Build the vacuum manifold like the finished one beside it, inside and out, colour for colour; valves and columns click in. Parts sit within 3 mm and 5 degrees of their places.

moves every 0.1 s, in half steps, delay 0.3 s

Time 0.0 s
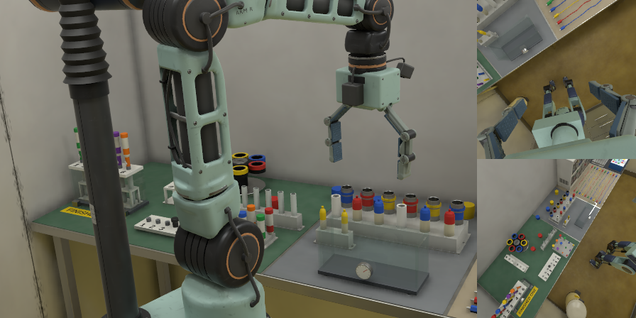C519 R546602528500600500567500426138e475523475

hold
R496500505
R491502514502496501500
R482504530504492499500
R471506550505490497500
R458510566507486498500
R447512580509482499500
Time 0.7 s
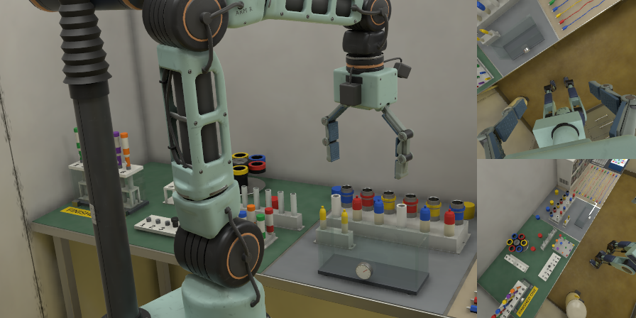C519 R545602529500600501568501427138e475523475

R443512587511480497500
R440514588513480498500
R436514588513480498500
R437514585511480497500
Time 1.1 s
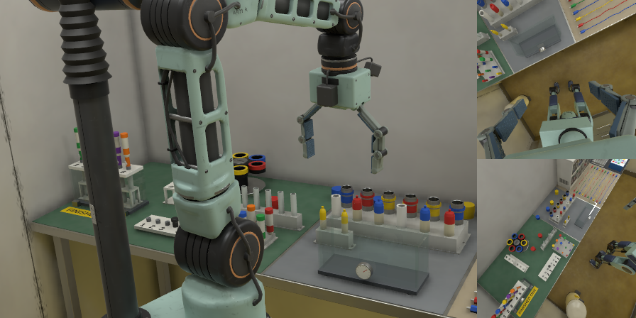C519 R534604545502600507576503436138e475523475

R432514585513478498500
R433514583513478500500
R432514581513480500500
R429514582513480498500
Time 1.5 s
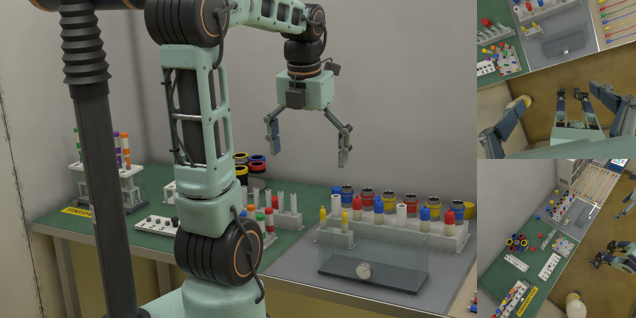C519 R520608564502599515586506449138e476523477

R429514578513480498500
R427512577513480498500
R427514577513480498500
R423514574511478497500
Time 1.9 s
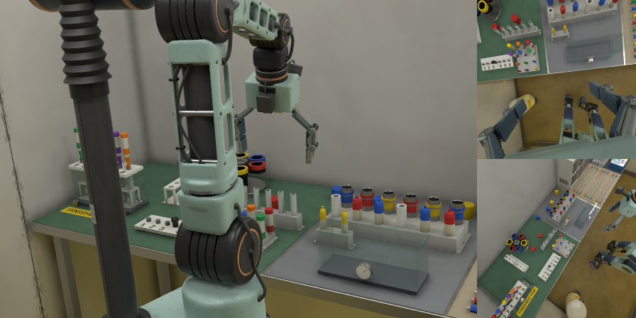C519 R504611582500597524593509463138e478523483

R422514571511478497500
R420514573513480498500
R421516569513480500500
R419516568513480500500
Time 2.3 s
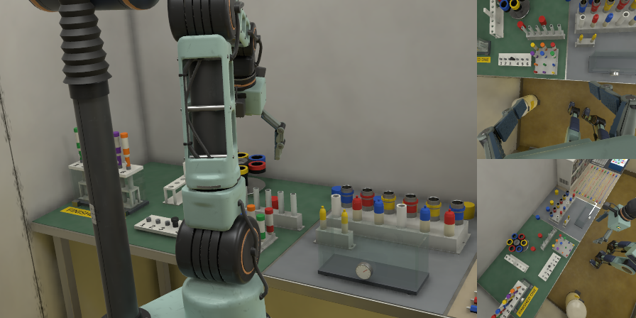C519 R487614599497595531597509480138e480523491

R418516566513480498500
R415516563511480497500
R413514562511480497500
R412516564513480500500
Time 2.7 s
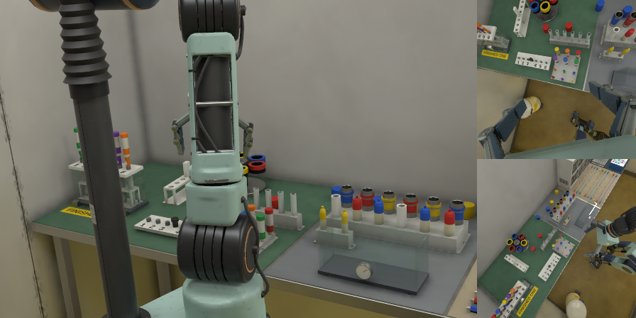C519 R471617612493592538599510494138e482525502

R411516561513480500500
R410516557513480498500
R411516555511480497500
R409514555511480497500
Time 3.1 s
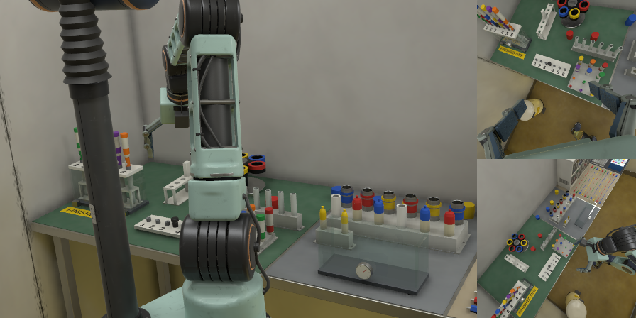C519 R449621627488589545599508512138e481529514

R409516555513482500500
R408516550513482500500
R414514546511482497500
R419514541509484499500
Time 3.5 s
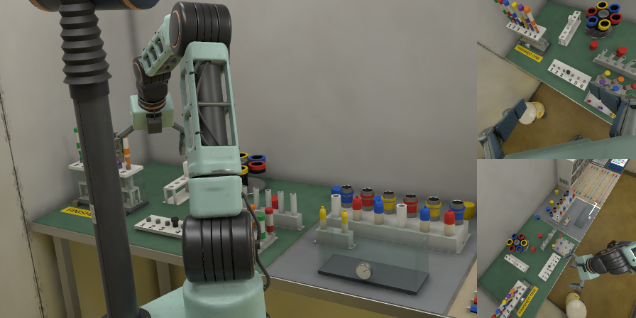C519 R428625639482585549596504527138e476535527

R437512532508486501500
R457506522506490500500
R475502513504496499500
hold
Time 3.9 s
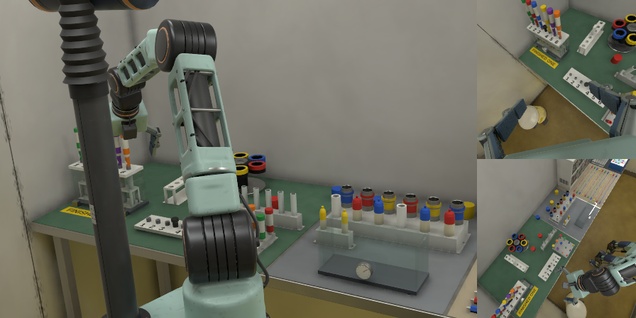C519 R409628648477582552592501539138e468543538

R497500501502498501500
R502498501
hold
hold
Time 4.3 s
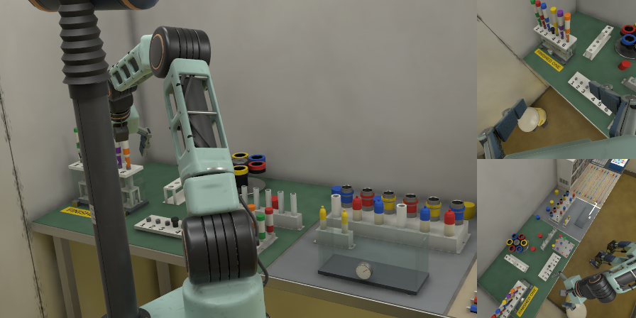C519 R404629650475581553591500542138e465547541

R509504499498504499460
R520506498496508501460
R537510497491512501460
R556514497485518499460
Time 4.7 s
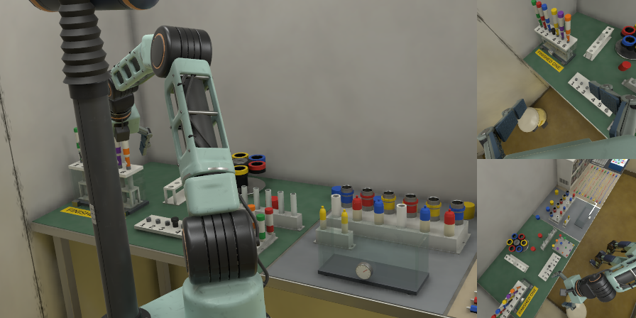C519 R404629651475581554591500542138e466546541

R573518496481524500460
R583522495479530501460
R588524495479530501460
R588524495479530501460
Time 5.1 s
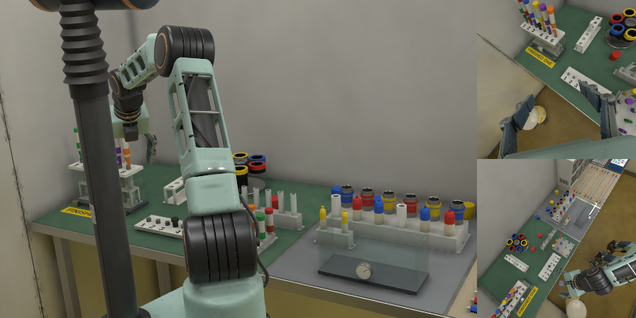C519 R414631650481585549595503532098e467546541

R588522493479530501468
R590522494477532499500
R588524493477532499500
R586524494479530501500
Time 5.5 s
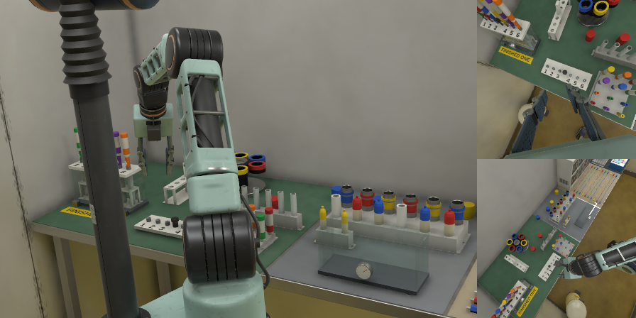C519 R433636649490592538599508508040e471548543

R588522495479530501500
R588522495477530499500
R586524494477530499500
R583522495479528500500
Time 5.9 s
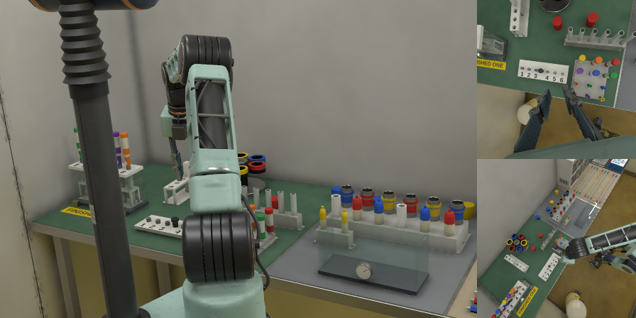C519 R453641648496597523598508483030e476552548

R575518495483526501500
R560516496485522501500
R539512496489514501500
R524508497494508498500
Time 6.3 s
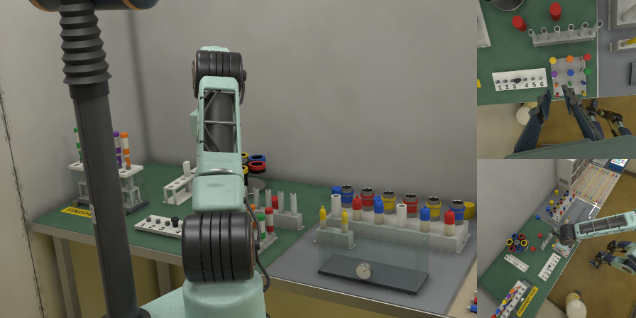C519 R472646647500600507592503461030e481560555

R511502497
R502500501498502499500
hold
R500500500
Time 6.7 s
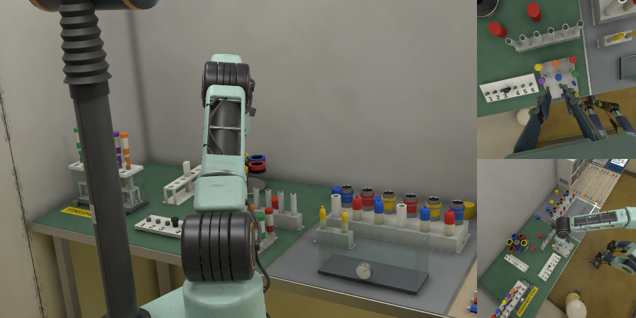C519 R480649646500600500588500452030e484567559

hold
B501502500
B502505500
B503508500
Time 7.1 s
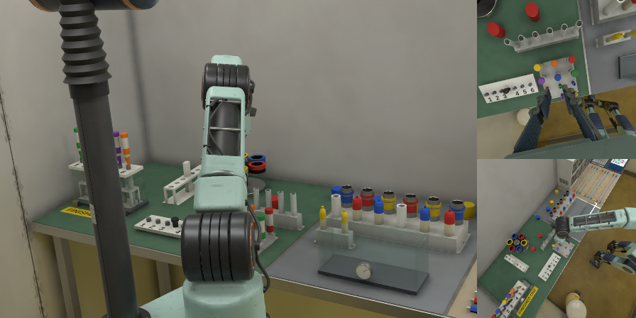C519 R480648646500600500587500451030e484568559

B504511500
B506515500
B507518500
B508521500
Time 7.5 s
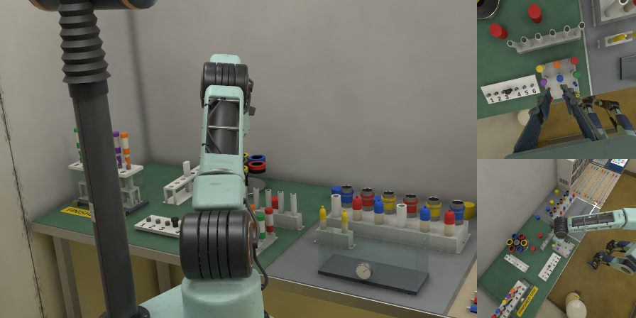C519 R479648649500600500587500452030e483567561

B509523500
B510526500
B511528500
B512530500
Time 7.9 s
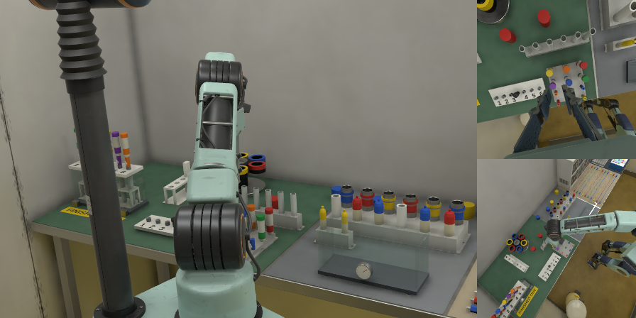C519 R476648657500600500587500452030e480567569

B513533500
B513534500
B513536501
B514537501
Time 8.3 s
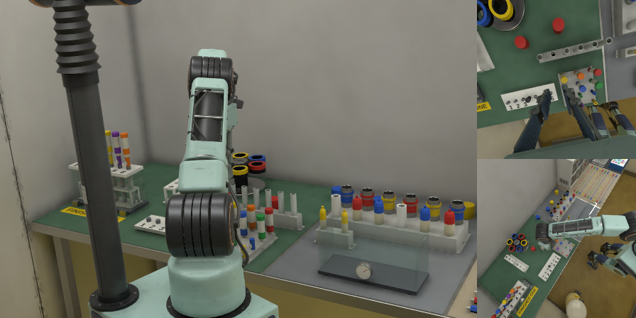C519 R471648670500600500587500452030e476567581

B515537500
B515538500
B515538500
B515539500
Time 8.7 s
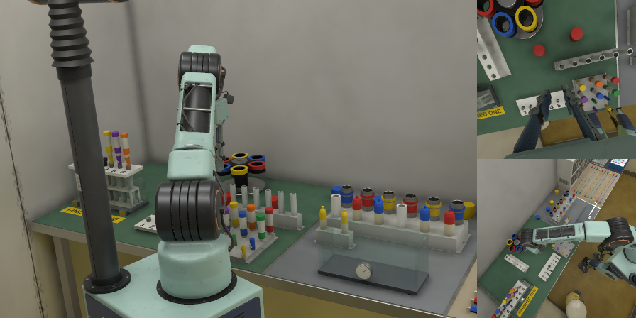C519 R464648686500600500588500452030e469567597

B515538500
B514537500
B514537500
R500500500 B514536500
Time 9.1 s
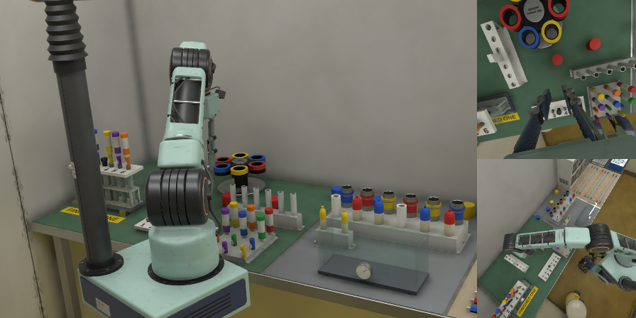C519 R458648703500600500588500452030e463567614

B513534500
B512532500
B512531500
B511529500
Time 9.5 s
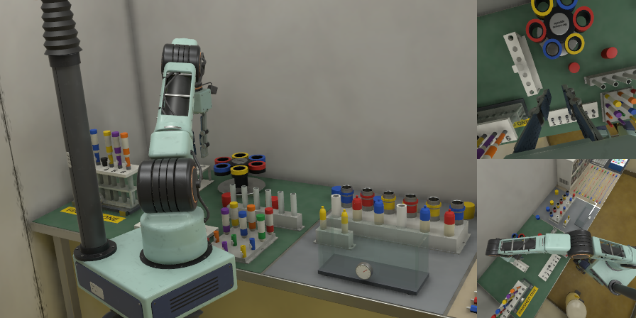C519 R452649720500600500588500452030e457567630

B510526500
B509523501
B508521501
B507518500
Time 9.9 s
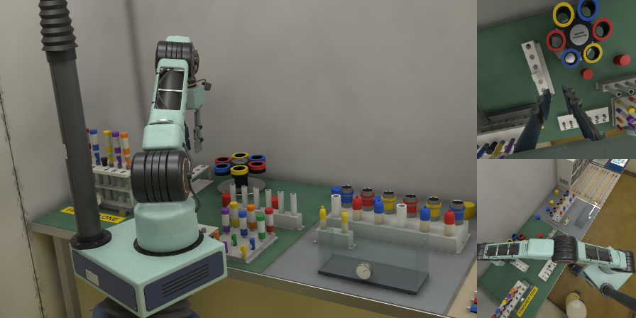C519 R447649733500600500588500452030e451568644

B506515500
B505512500
B504509500
B502505500
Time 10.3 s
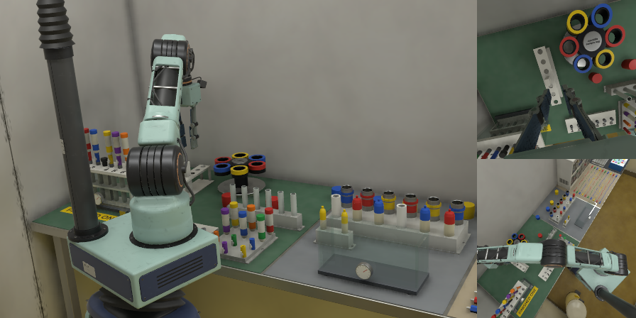C519 R443648742500600500588500452030e448568654

hold
hold
R492502504
R487510508
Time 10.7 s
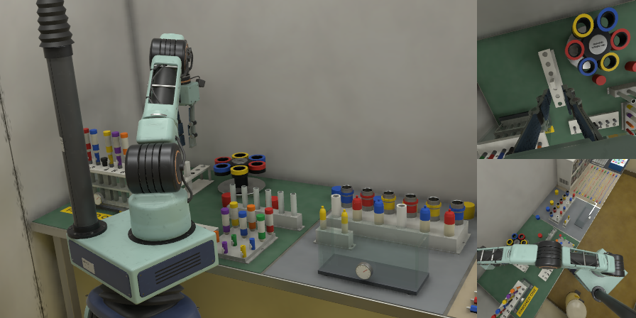C519 R442649745500600500588500452030e446568658

R487528508
R489546507
R494548504502498501500
R497540501
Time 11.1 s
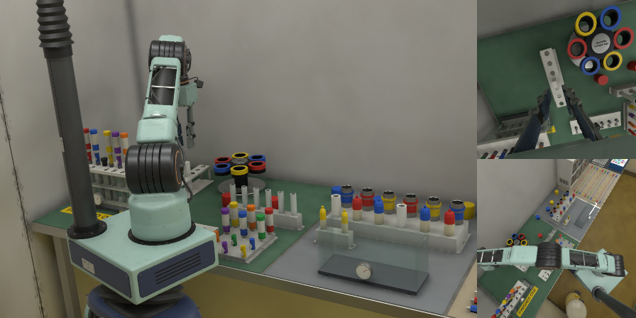C519 R440650746500600500588500452030e445569659

R500520500
R500508500
hold
R500500500
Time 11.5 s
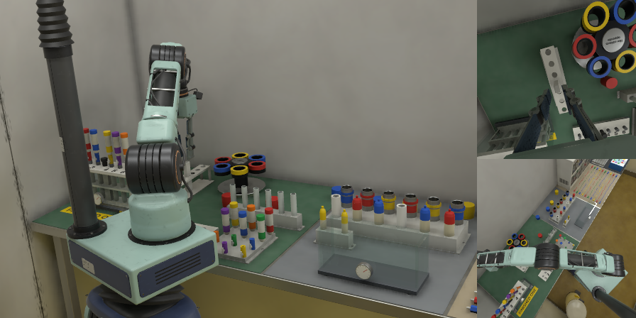C519 R439659747500600500588500453029e445572660

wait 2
R501510498
R501520498
R501530498
R501532496
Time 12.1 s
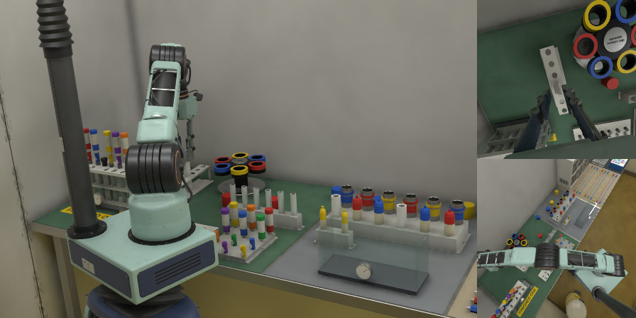C519 R439660747500600500588500452030e445572660

R501522498
hold
R500502500
R500500500500500500477
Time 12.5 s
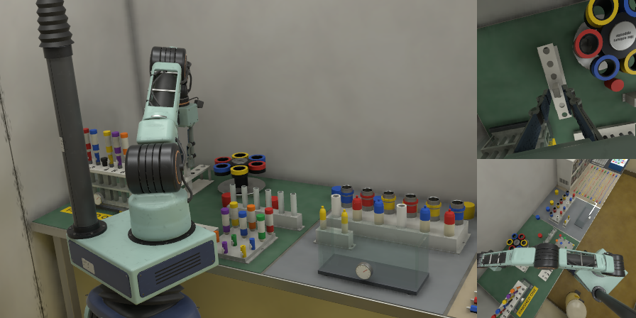C519 R439666746500600500588500452029e445573661

hold
hold
hold
hold
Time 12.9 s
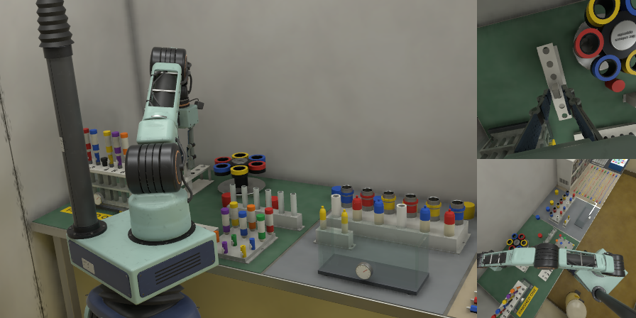C519 R439667746500600500588500452024e445573661

hold
hold
hold
R500490500
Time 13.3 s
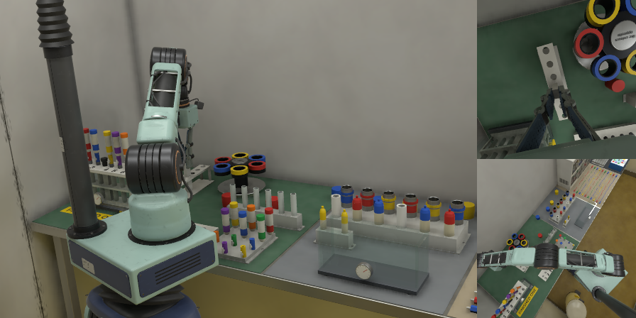C519 R439667746500600500588500452013e445573661

R501476498
R500452500
R500430500
R500408500
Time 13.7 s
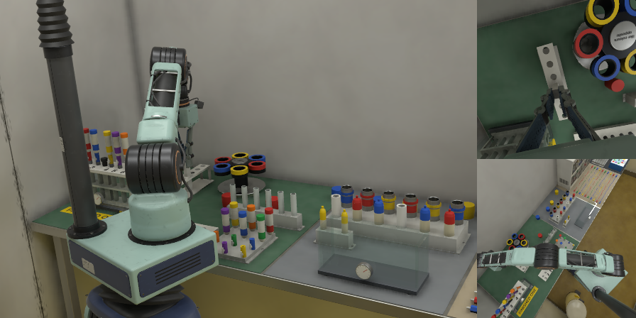C519 R439665746500600500588500452013e445573661

R501396498
R501392498
R504394495
R514406482
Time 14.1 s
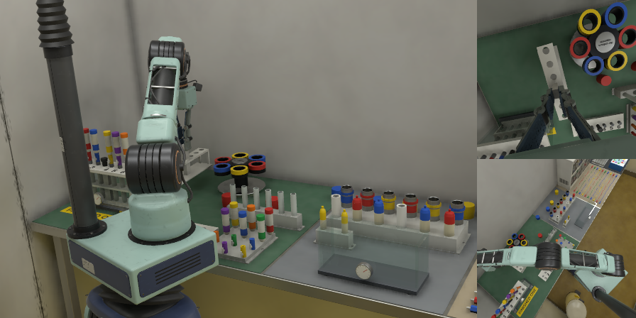C519 R439649746500600501588500453013e445569659

R523426468498502499500
R531448457498510499500
R537468451500520500500
R548486436500526500500
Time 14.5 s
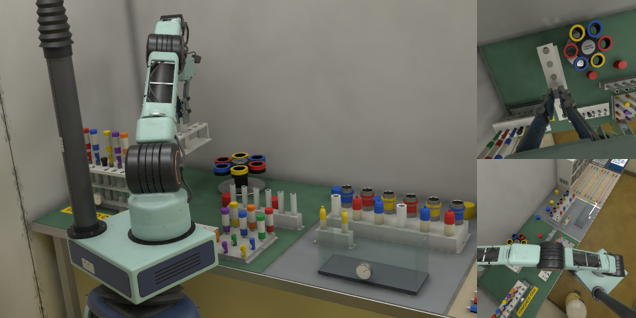C519 R441627743500600500588500452013e445564656

R559494420500528500500
R564498413500528500500
R564500412497528501500
R564502412497526501500
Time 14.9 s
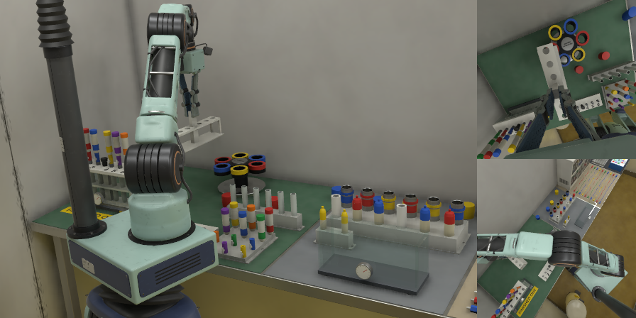C519 R451621731500600501580500439013e449550644

R564504412498526499500
R565502410498526499500
R565502410498528499500
R566502412498526499500
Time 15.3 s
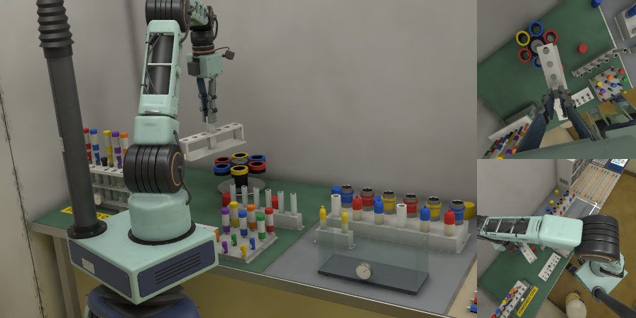C519 R466622712499600501565501424013e453537627

R564502413498526499500
R564500413498526499500
R564502413498526499500
R564502412498526499500
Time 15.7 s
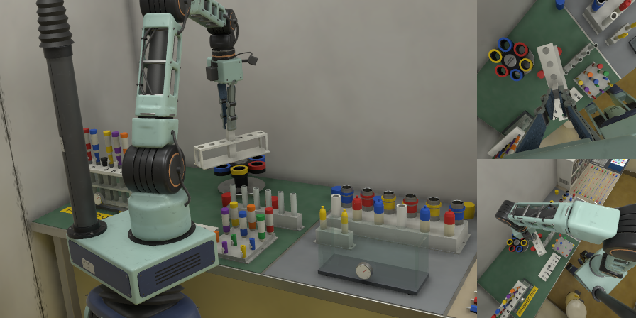C519 R481622692500600501548501412013e453530613

R564502413500526500500
R564502413500526500500
R564502412498526499500
R564502413498526499500
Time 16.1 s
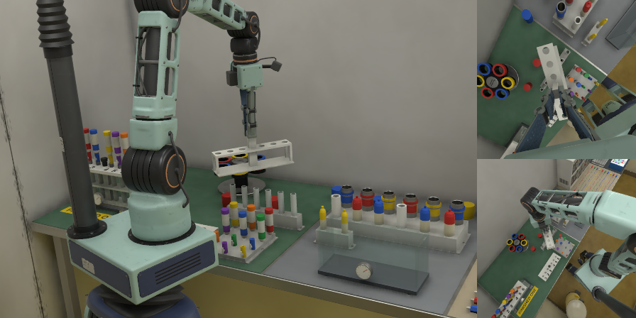C519 R495623673500600501530501404013e453526601

R563502415498526499500
R564502412498526499500
R564502413498526499500
R564502413498526499500
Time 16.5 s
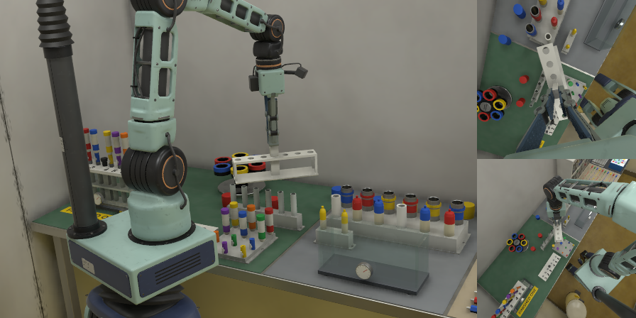C519 R508624656500600501512501401013e452524594

R564502413498526499500
R566502414500526500500
R566502414500526500500
R564502412499526497500
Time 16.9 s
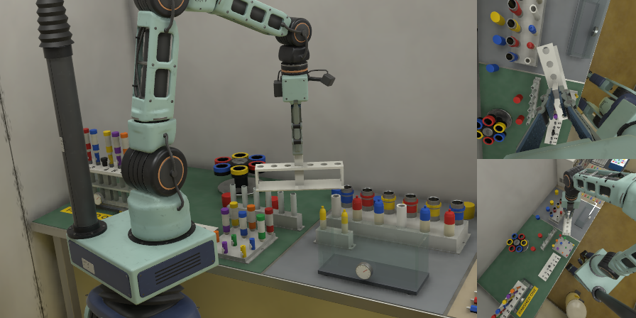C519 R524624635500600500490500401013e454524591

R564502413499526497500
R564502413498528499500
R564502418498526499500
R556502426499524497500
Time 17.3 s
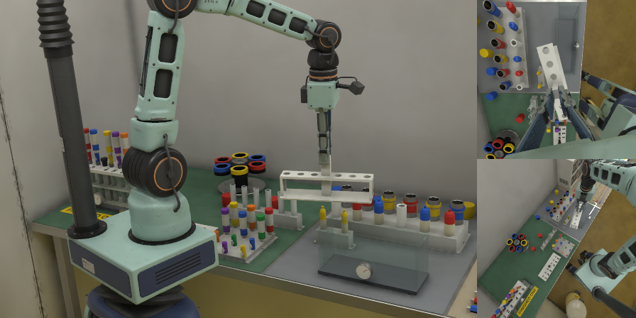C519 R539625615500600500470500405013e459525591

R543504438501522498500
R533512456500516500500
R525524468498508499500
R514532482
